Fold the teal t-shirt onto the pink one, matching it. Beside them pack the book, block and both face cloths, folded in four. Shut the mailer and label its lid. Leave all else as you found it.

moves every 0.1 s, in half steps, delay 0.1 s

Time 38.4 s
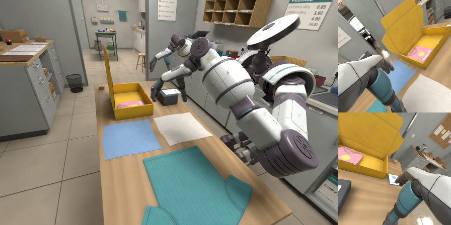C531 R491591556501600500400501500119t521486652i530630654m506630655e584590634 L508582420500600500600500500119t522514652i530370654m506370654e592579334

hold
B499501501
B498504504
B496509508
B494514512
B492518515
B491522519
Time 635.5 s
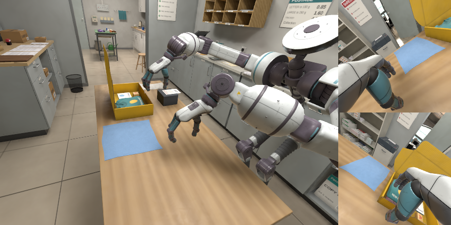C531 R490589464498600499409498458085t521506653i530611655m506610654e571541579 L524607384499600500595501533081t521493653i530391655m505391655e648575333

R514526433500500498500t500498500i500501500m500502500e481502453 L463512524500498500500t500501500i500499500m501499500
R509526446t500497500i500503500m500503500e482504457 L467514520t500505500i500496500m500496500
R505528454500500498500i500502500e486504463 L471512518500498500500t500502500i500499500m500499500
R500534464t500497500i500503500m500503500e488510469 L473516516500498498500t500504500i500496500m500496500
R496542470500500498500t500498500i500501500m500501500e488516471 L473518514t500501500i500499500m500498500
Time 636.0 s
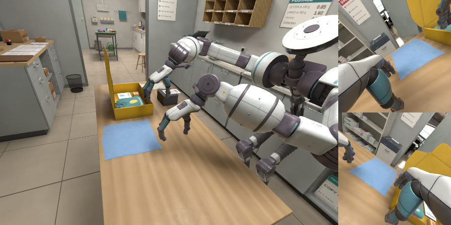C531 R493596450500600500409500458091t521502653i530614655m505614654e566542565 L516610390500600500594500534088t521496653i530388655m506388655e639576341

R492556473t500498500i500502500m500502500e488522473 L475522515t500504500i500496500m500496500
R492562473500500498500e488524473 L475524515500498500500t500502500i500499500m500499500
R489564475t500498500i500502500m500502500e490526473 L477526513502498498500t500503500i500497500m500497500
R489562479500500498500e490524473 L479522509m500498500
R493556486i500502500m500502500e491524479 L488524507500500498500t500502500i500498500m500498500
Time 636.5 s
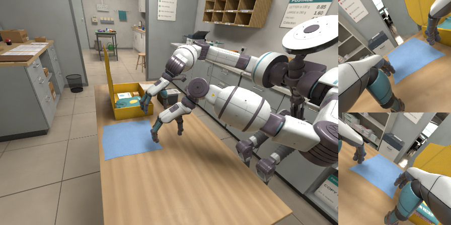C531 R491611442502600501409503458097t521499653i530617655m505616654e562548557 L509616394502600501593498535096t521500653i530384655m506384655e633578347

R494544492500500500500t500499500e495522490 L492522506
R498536496 L498524502m500499500
R500530498 L498520500500498500500
R500520500500500500500 L498516500
R502520502 L502518502
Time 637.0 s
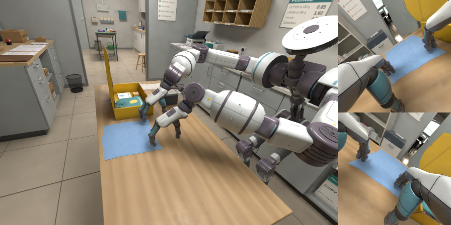C531 R489623440503600501409504458100t521497653i530618655m505618654e561553554 L507623395503600501593496536100t521502653i530382655m506382655e631581349

R500518500 L500516500
R500516500 L500516500e500498500
R498510500500500498500 L500516500502500498500
R500506500 L500512500
R500508500 L500512500
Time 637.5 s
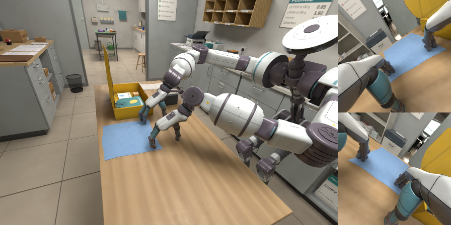C531 R490627440504600502409504458100t521497653i530618655m505618654e561554554 L507626395503600502593496536100t521502653i530382655m506382654e632582349

Rm501500501
hold
hold
R514508501 L514510501
R528508502 L530510502
R538508502e503506516 L538510500
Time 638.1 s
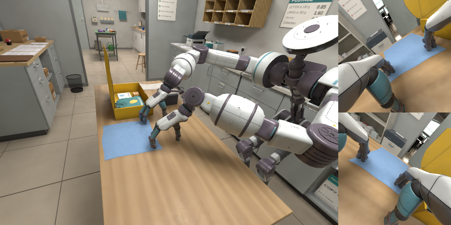C531 R491627440503600501409503458101t521497653i530618655m506620654e561554554 L508626395503600502593497536101t521502653i530382655m506380654e632582348

R540508502m500497500 L540510500m500503501
R540508502 L540510502m500504501
R540506502m500496501 L540510502m500505501
R540506502 L542510500
R542506500 L544510501m499506501e525498479
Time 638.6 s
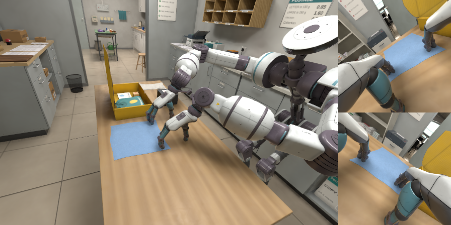C531 R501627440503600501409503458101t521497653i530618655m506620654e562554559 L518627396502600501593498536101t521502653i530382655m506379654e639584342

R544508501 L546510503
R546508503m501497500e503502512 L548510503
R548508503e503502512 L550510501m500505500
R552508503e503504512 L554510501
R558506501m500498500 L560510501m500504501
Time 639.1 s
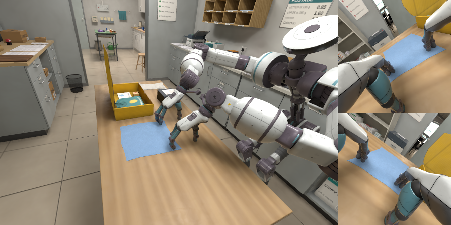C531 R511627441503600501409503458100t521497653i530618655m506618655e563553563 L529627396502600501593498536100t521502653i530382655m506381654e647584336

R564506502 L564508502
R566506500 L568508500
R568506500 L570510500m500503501e542498474
R568506502m500499501 L570510500m500502501
R568506502e502500504 L568510500500500494500
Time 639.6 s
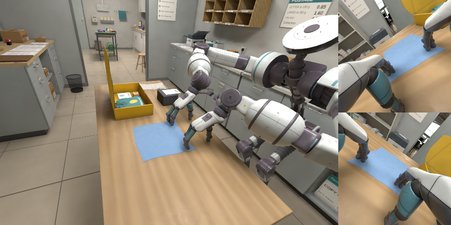C531 R529626441503600501409503458100t521497653i530618655m506617654e564551565 L547626397502600502593498536099t521502653i530382655m506383655e658585329

R564506500m500499501e500502502 L566510500
R560506499e498504496 L562510502
R554506501m500499500 L556510501e531500484
R548506503e500498496 L548508501m500503500
R538506504502498496500e500502498 L538508504
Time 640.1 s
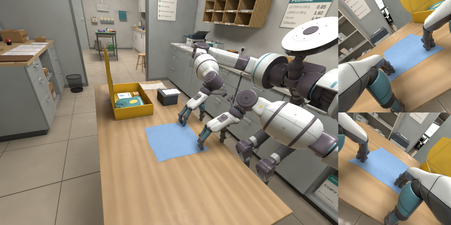C531 R546626441502600501409503458101t521497653i530618655m506619654e564551566 L564626397502600501593498536101t521502653i530382655m506380655e668586323

R528508506t500502500i500499500m500498500 L530510506502500496500t500498500i500501500
R518506505500500500500t500503500m500499500 L520508505502500498500t500496500m500502500
R514506505500500502500t500511501i499494500m500496500 L514508503500500500500t501490501i499505500m500504500
R512506505498500504500t500503500i500498500 L512508503500500502500t500498500i500502500
R510506505498500504500t500502500i500496500m500494501 L512508505500500504500t500495500i500502500
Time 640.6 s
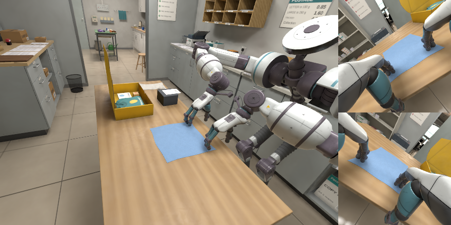C531 R553627442501600501409501458095t521502653i530616655m506619654e565551567 L571627398500600500593500536094t521497653i530385655m506382654e673585321

R508506504498500504500t500502500i500498500m500498501 L510508505498500504500t500486500i500508501m500507501
R508506502498500504500t501512500i500493500m500495500 L508508504498500504500t500499500i500502500m500504501
R508506504498500506500t500501500i500499500m500497500 L508508502498498504500i500502500m500506501
R506506504498500506500t500500499i500497500m500495500 L508508502500500504500t500497499m500503500
R506504502498500506500m500495501 L508508504500500506500t501483499i500508500m500506500
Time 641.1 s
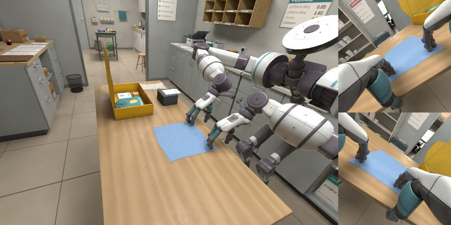C531 R555628443495600498410494458081t522511654i530610655m506614654e565552568 L573628399494600498593506536084t521492654i530389655m506385654e675587320

R506504502496500506500t500502500i500496500m500495501 L508508502498500506500t500501500i500500499m500503500
R506506504496500508500t500503500i500496500m500495500 L506508502498500506500t500505500i500502499m500505500
R506506504496500508500t500504501i500496500m500495500 L506508502498500508500i500503500m500505500
R506506502495500510500t500504500i500496500m500495500 L508508502496500508500i500505500
R506506502495500510500t500504500i500496500m500495500 L508508502495500510500i500505500m500505500
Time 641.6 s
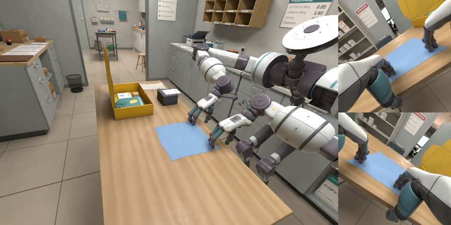C531 R556628444488599494410486458075t522511653i530605655m506608655e565554570 L575629399487599495592514535077t522489653i530394654m506390654e678589320

R506506502495500510500t500503500i500496500m500495500 L506506502497500510500i500504500m500505500
R506506502495500510500t500504500i500495500m500495500 L506506502497500510500i500505500m500506500
R506506502495500510500i500496500m500495500 L506506502495500510500i500505500
R504506504495500510500t500504500i500495500m500495500 L506506502495498510500i500505500m500506500e506504498
R504506504495500512500t500503500i500496500m500495500e500518504 L506506502497498510500i500505500
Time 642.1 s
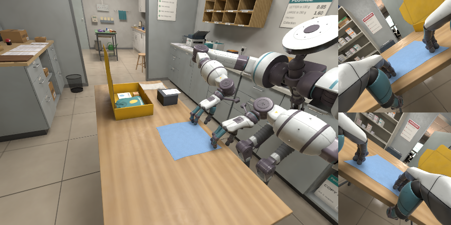C531 R558629444478597490412476459063t522517653i530598655m506602655e565557571 L576630400477597491591525535071t522489653i530400655m506396654e681592319

R504506502495502510500t500504500m500495500 L504506502497500510500m500504500
R502504500498502506500m500495500 L502506500m500504500
Rt499500500i500498500m500499500 Lm500504500
Rt500507499i500493499m500497499 Lm500504500
Rt500501500i500500499m500498500 Lm500504500
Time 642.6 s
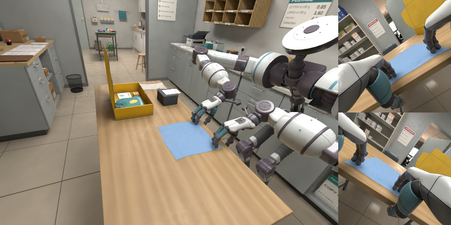C531 R558630444471595487414468460055t522521653i530594655m506598655e565560571 L577630400470595489588532534067t522489653i530404655m506400654e682593319

Rt500502500i500498500 Lm500504500
Rt500498500i500502500m500497500 Lt500489500i500506499m500503500
Rm500496500 Lt501476498i500514498m500506499
Ri500502500 L500504500500500498500t500498500i500499500m500499500
Rt500499500m500496500 Lt499503501i500497501
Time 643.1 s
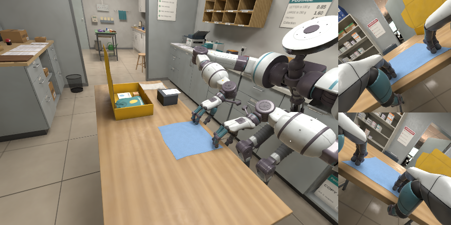C531 R558630444471595487414468460052t521523653i530594654m506596655e565560571 L577630400470595489588532534053t522478653i530408654m506403654e682593319

Rm500496500 Lt499504501m499501501
Li500498500m499504501
Rm500496500 Li500499500m500505501
R500504502500500500500m500498500 L500506498t500499500i500501500m500501500
R502504502498500502500t500506500i500496500m500497500 L502506498500500502500t500492499i500505500m500502500
R502504502498500504500t500501500i500499500m500499499 L504506500498500504500t500498500i500501500m500501500
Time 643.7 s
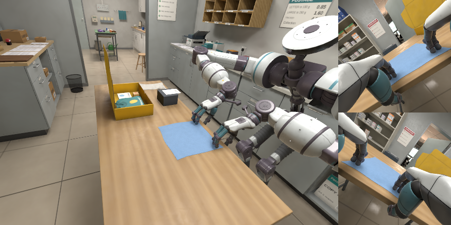C531 R558630445470594486414467460052t521522653i530594654m506595655e565560571 L577630400470595489588532534056t521479654i530405655m506402655e682593319

R502504502498500504500t500503500i500497500 L504504500498498504500t500497500i500503500m500501500
R504504502498500504500t500507499i500495499m500496499 L504504500498498504500t500501500i500502500
R504502502498500504500t500499500i500499500m500499500 L504502500498500504500t501490498i500507499m500504499
R504502502498500506500t500501500i500498500m500496500 L504502500500500506500t500499500i500502500m500501500
R504502502498500506500t500502501i500497501m500496501 L504502500500500506500t500498500i500504500m500504500
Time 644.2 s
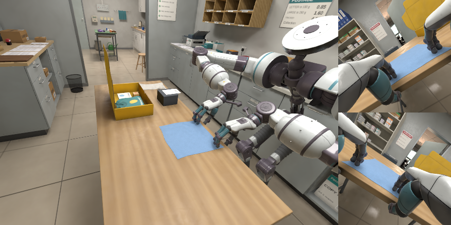C531 R559630445466593484416462461044t521527653i530590654m506593654e565562571 L578630401465593487587537533045t522472653i530409654m506404654e683594319

R504500502498500506500i500496500 L504502502498500506500t500503500i500505500m500506500
R504502502498500506500t500504500i500495500m500495500 L504500502498500506500t500502500m500510500
R504502502498500506500t500505500i500494500m500494500 L506502502498500506500i500506500m500511500
R506502502496500508500i500496500m500494500 L506504502496500508500i500505500m500505500
R506504502495502512500t500504500i500496500m500494500e498504494 L508504502495500510500t500501500i500505500m500500499e506506502
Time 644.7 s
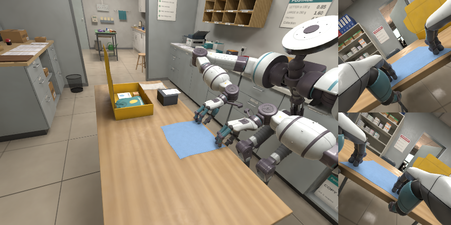C531 R560630445460590481419456462032t522533653i530583655m506587655e565563571 L579630401459590485584544532040t522474653i530415655m506412655e685596319

R506506504495502512500t500501500i500498500m500497500 L508506502495500512500t500493499i500504499m500503499e508506502
R508504502493500512500t500510497i500492498m500495498 L508504502495500512500t501484497i500509497m500506498
R508504502493500512500t499500500i500498500m500497499 L508504504495500512500t500499500i500503500m500502500
R506504504495500512500t500502500i500496500m500495499 L508504504495500512500t500501501i500497501m500503501
R506504502495500512500t500500501m500496500 L506504502495500512500t499500502m500503501
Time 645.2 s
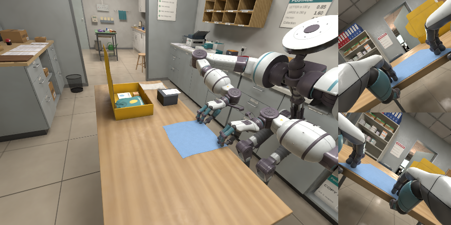C531 R562630446451584477424446465020t522539652i530578654m506582654e565566570 L580630402450585481579553530026t522465651i530421654m506417653e687599319

R504502500495500512500t501504499i500496499m500499500 L502502500495500512500t500498501m500504500
R502500500495500512500t500499501i500500499 L502500500495500512500t500496500m500504500
R502498500495500510500t500496501i500503500 L502498500495500512500t500495499i500505499m500502499
R500496500495500510500i500504501 L500496500495498512500t500499500i500502500m499500500
R498496500498500504500t500496500i500504501m500503501 L498496500498498506500t500502500i500499500m500497500
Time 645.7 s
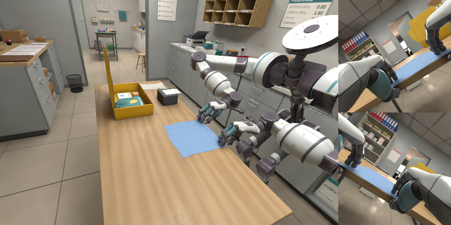C531 R562630446442577473430436467022t522537653i530579654m506580654e564570569 L581630402441577477572564528023t522464653i530420654m506421654e689602320

R494496498502500492500i500503500m500503500 L494496498502500492500
R492498496507500486500t500499500i500501500m500501500 L492498498507500484500t500501500i499500500m500499500e488476495
R494500498509500484500 L494500498507500482500i500501500
R496502498507500484500t500502500i500499500 L496502498507500482500i500499500
R496502500507500484500i500498500m500498500 L496504500507500484500t500494499i500503499m500501499
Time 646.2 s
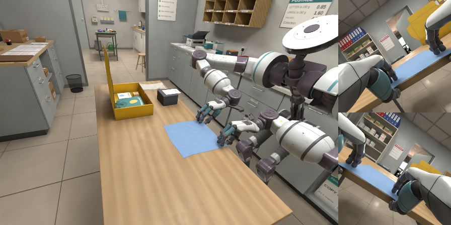C531 R561630446448582476426442465027t521534654i530582655m506582654e565567569 L580630401447582479576557530028t521466653i530418655m506418654e687600319

R500504500505500490500t500503500i500497500m500497500 L498502500505500490500m500502499
R502502500500500500500t500505499i500497499m500499500 L502504500500500500500m500502500
R504504502496500508500t500501500i500498500m499500500 L504506502498500508500
R506506502493500512500t500504499i500497499m500498499 L506506502495500512500
R508504502493500514500t501512497i500492498m500495499 L506504502495500514500t500497499i500501500
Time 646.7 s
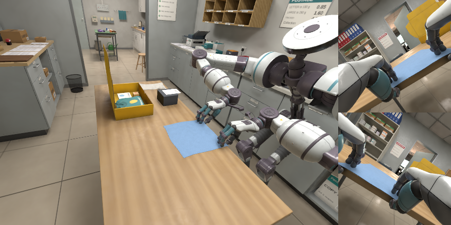C531 R562630446450583477424445465021t522538653i530578655m506581655e565566570 L580630402449584481578554531023t521463653i530421654m505418654e687599319

R508504502495500514500t500501500i500498500m500497500 L506504502495500514500
R506502502495500510500t500500501i500498501m500496500 L506502502495500510500
R506502502t499495501i500501500m500499500 L506502502e500498498
R504500502500500500500t500505499i500497499m500498499 L504498502t500498500i500501500m500501500
R504498502t501507498i500495498m500497499 L504496502502500498500t500497500i500502500m500502500
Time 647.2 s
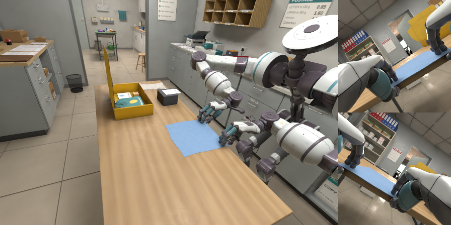C531 R563630447444578474429438467014t521541653i530576654m506577654e565570569 L582630402443579478574561529019t522460652i530422654m506420654e689602320

R504494502502500498500t501507498 L504494502t500496500i500503500
R504494502t500505499i500496499 L504492502500500498500t501496499i500503499m500503499
R504494500500500496500t500504499m500499500 L504492502500500496500t501495499i500504499m500503499
R504494500i500498500m500499500 L502494502502500496500t500495499i500504499m500503499
R502496500502500498500t500504499i500497500m500498500 L502496500t499507502i500495502m500499501
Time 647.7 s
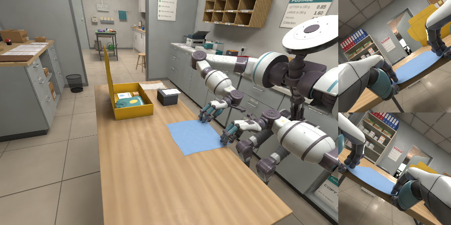C531 R564629447445580474428439466002t522550651i530570653m506574653e565568569 L583629403444580479575560529010t522455651i530426653m506423653e688601319

R500498500t500505499i500496499 L502500500500500498500t499505502i500497502m500501501
Rt501506498i500495498m500497499 Lt499502502i500501501m500503501
Rt501508498i500494498m500497499 Lt500497501i500505500m500504500
Rt501509497i500493498m500497499 Lt500496500i500505500m500505500
Rt501509497i499492498 Lt500495500i500505500m500505500
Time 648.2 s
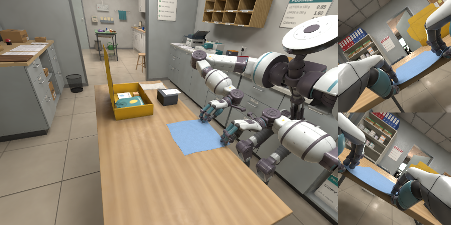C531 R564628447446580475427440466000t522551651i530571653m506570653e565568569 L583629403446581479576558529009t521456653i530427655m506427654e688601319

Rt501510496i499490497m500498499 Lt500496500i500505500m500505500
Rt501512496m500498500 Lt500496500i500505500m500505500
Rt501513495i500489496m500498499 L500500500t500495500i500506500m500505500
Rt502514495i500488496m500498500 Lt500494500i500507500m500506500
Rt502515494m500497499 L500502500t500494499i500508498m500507499
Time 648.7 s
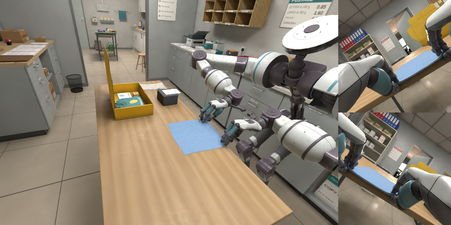C531 R564628447446580475427440466000t522551651i530570654m506568652e565568569 L583628403445581479576558529000t521452654i530432656m505433655e688601319

Rt502516494i499487495 Lt501489497i500510497m501505498
Rt502517494i499486495m500497499 Lt502473490i499518493m501510495
Rt502518493i499485494 Lt504459482i498526488m502514492
Rt502519492i500484494m501497499 Lt505457479i498529486m501514492
Rt503520492i500483494m501496499
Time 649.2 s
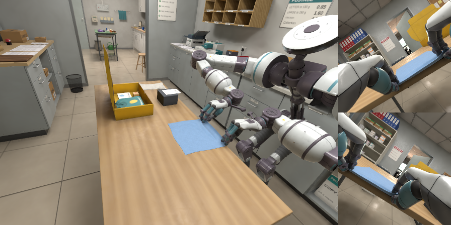C531 R565628447446580475427440466000t522552651i529570654m506567652e565568569 L583628403445581479575559529000t522451655i530435656m507436655e688600319

Rt503521491i500482493
Rt503522491m500496498 Lm502510495
Rt503523490i498481492m500495497
Rt503524490
Rt503524489i498480491
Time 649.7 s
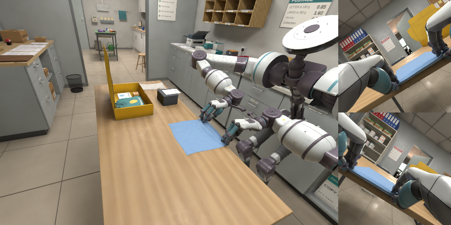C531 R565628447446580475427440466000t521553651i530570655m506566652e565568569 L583627403445581479575559529000t522450654i530434656m506441652e688600319

Rt504525488i500479491m500494497
Rt504526488i500478491
hold
Rt504527487i499477490m501493497
Rt505528487i500476490
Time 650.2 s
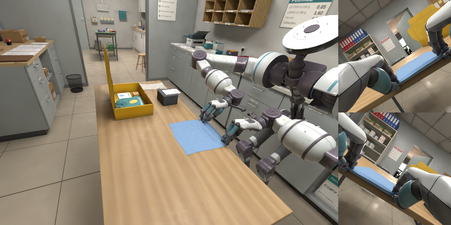C531 R565628447446580475427440466000t521553651i529570655m505566652e565568569 L583627403445581479575559529000t522450654i530434656m506441653e688600319

Rt504529486i497476489m501492497
Rt505529486
Rt505530485i496477489m501491496
Ri492480490
hold
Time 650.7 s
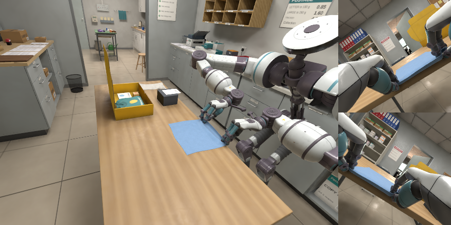C531 R565628447446580475428440466000t522557650i535566654m506566653e565568569 L583627403445581479575559529000t522450654i530434656m506441653e688600319

Ri494479490
Ri491482491m500490495
Ri492480491
Ri494479490
hold
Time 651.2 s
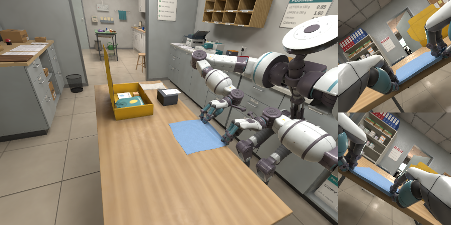C531 R565628447446580475428440466000t522557650i538565654m505566653e564568569 L583628403445581479575559529000t522450654i530434656m506441653e688600319

hold
Ri495478490
hold
Ri497477489
hold
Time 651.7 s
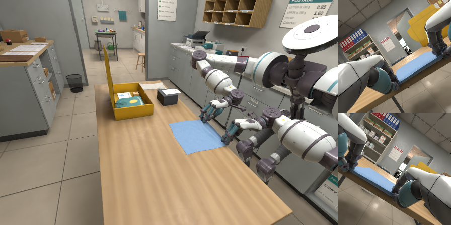C531 R565628447446580475427440466000t519557650i530568655m505566653e564568569 L583628403445581479575559529000t522450654i530434656m506441652e688600319

Ri499475488
Rt507528486 Lt504458479
Lt504459480
Rm502490495 L498508496498500502500t503470487i499521491m501503498
L496508496498500506500t500486495i499510496m500499500
